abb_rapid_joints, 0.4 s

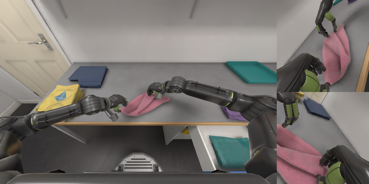R joints 70 46 -83 110 56 -50 30, 491 -94 864, 6 5 -100, 75 65 8, 31, tips 15 24 124, 21 70 126, 4 70 126, -12 71 121, -28 73 109. L joints 50 53 -71 131 34 -59 44, 406 101 854, 12 -8 -99, -80 58 -14, 32, tips 15 -24 124, 21 -70 125, 4 -70 125, -13 -71 122, -28 -73 110. Torso joints 387. Base. Head 0 49. Camera 101 0 1353, 66 0 -75, 0 -100 0
T_ROB_R: MoveAbsJ [70.1,46.4,-83.0,110.0,55.7,-49.8,29.6], vmax, fine, tool0;
T_ROB_R: g_MoveTo 31.5;
T_ROB_R: Set_thumb [14.6,23.9,124.1];
T_ROB_R: Set_index [21.1,70.3,125.6];
T_ROB_R: Set_middle [4.1,70.4,125.6];
T_ROB_R: Set_ring [-12.3,71.0,121.4];
T_ROB_R: Set_little [-27.8,72.9,109.0];
T_ROB_L: MoveAbsJ [50.1,53.5,-70.6,131.0,34.2,-59.0,43.6], vmax, fine, tool0;
T_ROB_L: g_MoveTo 31.7;
T_ROB_L: Set_thumb [15.2,-23.7,124.1];
T_ROB_L: Set_index [20.6,-70.4,125.3];
T_ROB_L: Set_middle [4.1,-70.3,125.4];
T_ROB_L: Set_ring [-12.5,-70.8,121.6];
T_ROB_L: Set_little [-27.9,-73.2,109.6];
Set_torso [387.3];
Set_base [0.0,0.0,0.0];
Set_head [0.0,48.7];

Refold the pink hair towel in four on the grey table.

T_ROB_R: MoveAbsJ [70.4,45.9,-85.0,108.3,56.4,-47.0,27.4], vmax, fine, tool0;
T_ROB_R: g_MoveTo 31.4;
T_ROB_R: Set_thumb [14.7,23.6,124.2];
T_ROB_R: Set_index [21.1,70.5,125.7];
T_ROB_R: Set_ring [-12.3,70.6,121.4];
T_ROB_R: Set_little [-27.9,72.7,109.0];
T_ROB_L: MoveAbsJ [48.4,53.6,-71.4,129.8,32.5,-55.8,42.4], vmax, fine, tool0;
T_ROB_L: g_MoveTo 32.1;
T_ROB_L: Set_thumb [15.4,-23.4,124.1];
T_ROB_L: Set_index [20.6,-70.6,125.4];
T_ROB_L: Set_middle [4.0,-70.3,125.5];
T_ROB_L: Set_ring [-12.6,-70.5,121.7];
T_ROB_L: Set_little [-27.8,-73.0,109.5];
Set_base [0.1,0.0,0.0];
